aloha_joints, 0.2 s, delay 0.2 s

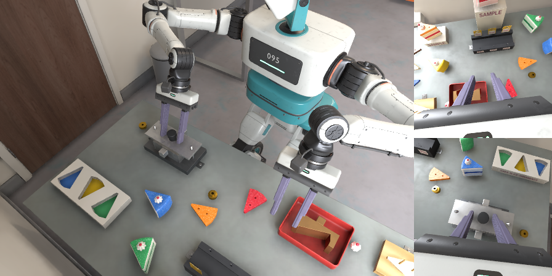R joints 107 38 -94 110 -96 78 57, 514 -110 89, 40 12 -91, 28 -96 0, 56. L joints 113 63 -90 108 -94 93 55, 508 332 150, 40 8 -92, 20 -98 0, 47. Torso joints 214. Camera 833 434 832, -41 -47 -78, -72 70 -5
[1.967, 1.102, -1.571, 1.880, -1.635, 1.616, 0.959, 0.36, 1.861, 0.668, -1.640, 1.918, -1.681, 1.355, 0.999, 0.44, 0.214]

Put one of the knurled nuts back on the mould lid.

[1.967, 1.102, -1.571, 1.880, -1.634, 1.617, 0.959, 0.36, 1.871, 0.672, -1.631, 1.925, -1.670, 1.367, 1.002, 0.44, 0.214]
